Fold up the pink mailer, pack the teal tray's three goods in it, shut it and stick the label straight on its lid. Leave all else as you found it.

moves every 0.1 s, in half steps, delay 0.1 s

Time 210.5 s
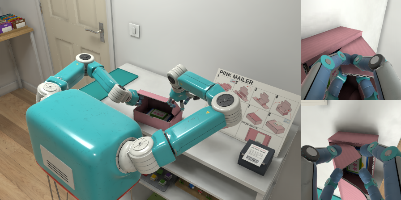C534 R537693531513594531403519483040t500473623i527500623m500527623r474500623e565641452 L489711568544560567462444574001t500507622i507500623m500493623r492500622e419671587

R451478563482500504500t500495500i505500500m500505500r495500500e441486583 Lt502486491i477498484m505523483r521498485
R436490572487500505500 Lt502486491i477498484m505523483r521498485
R431494577489500505500t500495500i505500500m500505500r495500500 Lt502486491i477498484m505523483r521498485
R437500574491500506500 Lt502486491i477498484m505523483r521498485
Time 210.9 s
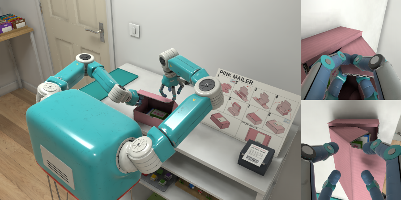C534 R527688544511598517403514481050t500468623i532500623m500532623r468500623e552638470 L489711568544560567462444574001t500507622i507500623m500493623r492500622e419671587

R455514566493500506500t500496500i505500500m500505500r495500500 Lt502486491i477498484m505523484r521498485
R478530554495500503500t500497500 Lt501490494i482498489m502518489r516498490
R492538545497500503500t500496500i505500500m500504500r496500500 Lt500496498i494499497m501507497r506499497
R496536538498500502500m500503500r497500500 Lt500501500i501500500m500499500r499500500
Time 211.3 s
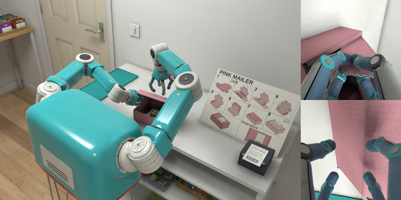C534 R517692559507599510402509480060t500463623i536500623m500537623r463500623e537643486 L489711568544560567462444574001t500507622i507500623m500492623r492500622e419671587

R499522521 Lt500502500i502500500m500498500r498500500
Lt500503500i503500500m500497500r497500500
Ri502500500 Lt500504500i504500500m500496500r496500500
R500498498 L498500498t500511500i511500500m500489499r490500500
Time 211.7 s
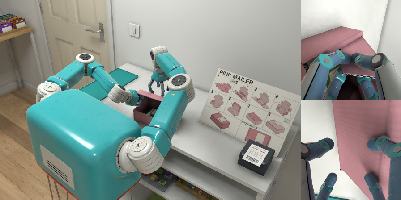C534 R516697564506599509402507479065t500461623i538500623m500539623r461500623e532647490 L489712568544560567462444574007t500510623i510500623m500490624r489500623e419671587

Ri503500500 L488498482t500509500i511500500m500489499r489500500
L477496464i507500500m500493500r493500500
Ri504500500 L469496456
L466498460r501500500e515506494
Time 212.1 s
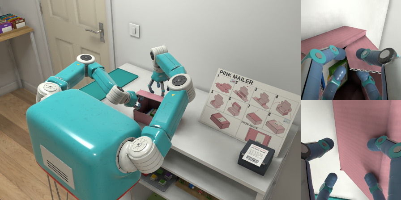C534 R516697564506599509402507479065t500461623i538500623m500539623r461500623e532647490 L487712564543560567463445574026t500519623i520500623m500480623r479500623e420672586

L463498480m500501500e498500500
L456496506494500501500m500501500e462492513
L456490531470504511500
Ri504500501 L462484548444510515500i499500500
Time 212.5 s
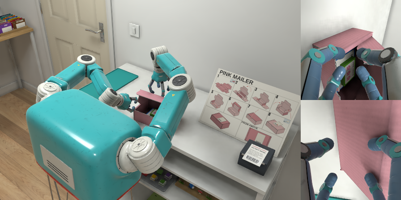C534 R516697564506599509402507479065t500461623i539500623m500539623r461500623e532647490 L478712560543562566463446575027t500520623i520500623m500480623r480500623e418672587

L470484550438516500500t500496499i494500498m500506498r505500498
L482490547443522484500t500497500i497500500m500503500r503500500
L506500544443522482500t500497499i496500498m500504498r504500498
L530508542441520485500t500493497i490500495m500510495r510500496
